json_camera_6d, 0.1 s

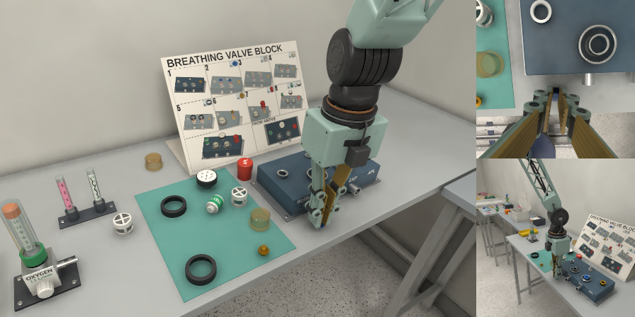R 177 120 685, -4 82 57, 94 -17 30, 11. Base. Camera 512, 4 -82 -57
{"arm": {"position": [0.177, 0.120, 0.685], "rotation": [-0.345, -0.551, 0.760, 0.938, -0.168, 0.304], "gripper": 0.011}, "base": [0.000, 0.000, 0.000]}

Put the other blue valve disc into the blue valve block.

{"arm": {"position": [0.177, 0.115, 0.681], "rotation": [-0.346, -0.552, 0.759, 0.937, -0.168, 0.305], "gripper": 0.008}, "base": [0.000, 0.000, 0.000]}
